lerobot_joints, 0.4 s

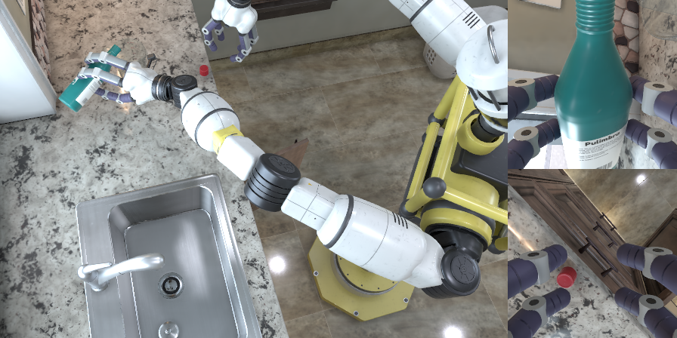R joints 104 20 -96 63 98 -88 -135, 912 -197 906, 14 3 -99, -99 3 -14, 57, tips 30 -41 234, 29 41 235, -29 40 235, -29 -41 235. L joints 101 2 -130 48 -150 41 -62, 1241 158 950, 98 12 -18, -16 -19 -97, 70, tips 30 49 234, 29 -46 233, -29 -48 233, -29 52 235. Torso joints 596. Camera 443 820 2199, 12 -42 -90, -91 -41 7
{"right_j1.pos": 103.7, "right_j2.pos": 20.5, "right_j3.pos": -95.8, "right_j4.pos": 63.5, "right_j5.pos": 97.8, "right_j6.pos": -87.8, "right_j7.pos": -135.5, "right_grip.pos": 28, "right_thumb_x.pos": 29.6, "right_thumb_y.pos": -41.1, "right_thumb_z.pos": 234.4, "right_index_x.pos": 29.5, "right_index_y.pos": 41.2, "right_index_z.pos": 234.8, "right_middle_x.pos": -29.5, "right_middle_y.pos": 40.5, "right_middle_z.pos": 234.5, "right_ring_x.pos": -29.5, "right_ring_y.pos": -40.9, "right_ring_z.pos": 234.9, "left_j1.pos": 100.8, "left_j2.pos": 2.5, "left_j3.pos": -130.2, "left_j4.pos": 47.8, "left_j5.pos": -150.0, "left_j6.pos": 41.5, "left_j7.pos": -61.9, "left_grip.pos": 35, "left_thumb_x.pos": 29.7, "left_thumb_y.pos": 49.5, "left_thumb_z.pos": 234.2, "left_index_x.pos": 29.5, "left_index_y.pos": -45.8, "left_index_z.pos": 233.4, "left_middle_x.pos": -29.5, "left_middle_y.pos": -48.4, "left_middle_z.pos": 233.4, "left_ring_x.pos": -29.5, "left_ring_y.pos": 51.9, "left_ring_z.pos": 234.7, "t1.pos": 596.2}

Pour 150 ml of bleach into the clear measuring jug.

{"right_j1.pos": 103.7, "right_j2.pos": 20.6, "right_j3.pos": -95.8, "right_j4.pos": 63.7, "right_j5.pos": 97.8, "right_j6.pos": -87.8, "right_j7.pos": -135.4, "right_grip.pos": 28, "right_thumb_x.pos": 29.6, "right_thumb_y.pos": -41.2, "right_thumb_z.pos": 234.4, "right_index_x.pos": 29.5, "right_index_y.pos": 41.4, "right_index_z.pos": 234.9, "right_middle_x.pos": -29.5, "right_middle_y.pos": 40.6, "right_middle_z.pos": 234.5, "right_ring_x.pos": -29.5, "right_ring_y.pos": -40.4, "right_ring_z.pos": 234.5, "left_j1.pos": 100.5, "left_j2.pos": 0.9, "left_j3.pos": -132.3, "left_j4.pos": 46.3, "left_j5.pos": -151.9, "left_j6.pos": 42.8, "left_j7.pos": -64.1, "left_grip.pos": 27, "left_thumb_x.pos": 29.5, "left_thumb_y.pos": 20.0, "left_thumb_z.pos": 226.7, "left_index_x.pos": 29.5, "left_index_y.pos": -9.6, "left_index_z.pos": 222.4, "left_middle_x.pos": -29.5, "left_middle_y.pos": -9.2, "left_middle_z.pos": 222.4, "left_ring_x.pos": -29.5, "left_ring_y.pos": 10.2, "left_ring_z.pos": 223.1, "t1.pos": 596.4}
